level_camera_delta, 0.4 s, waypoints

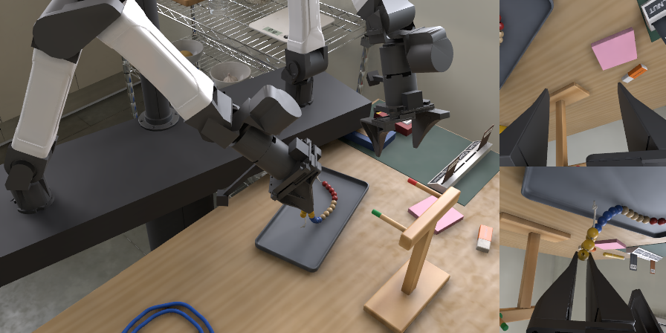R 100 658 671, 76 64 -8, 10 0 100, 11. L 278 614 787, 17 89 -42, 96 -7 26, 75. Camera 749, 0 64 77, 100 0 0

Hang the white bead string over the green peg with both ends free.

R519420483500504494497
